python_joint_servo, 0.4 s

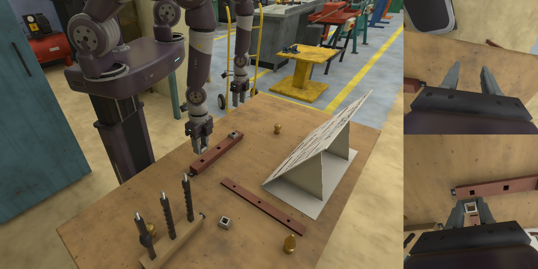R joints -21 42 44 102 3 -8 35, 311 -95 102, 0 -1 -100, 30 95 0, 33. L joints 30 51 42 89 -22 -1 -27, 330 343 66, 0 -1 -100, 34 94 -1, 48. Torso joints 880. Base. Camera 588 -657 629, -35 72 -60, 92 40 -5
right.servo_j([-0.361, 0.730, 0.769, 1.777, 0.045, -0.140, 0.619])
right.gripper.move(0.033)
left.servo_j([0.522, 0.890, 0.725, 1.545, -0.390, -0.015, -0.475])
left.gripper.move(0.048)
torso.move(0.880)
base.move(0.000, 0.000, 0.000)

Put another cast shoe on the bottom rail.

right.servo_j([-0.384, 0.731, 0.753, 1.760, -0.018, -0.109, 0.736])
right.gripper.move(0.000)
left.servo_j([0.522, 0.886, 0.732, 1.539, -0.388, -0.013, -0.475])
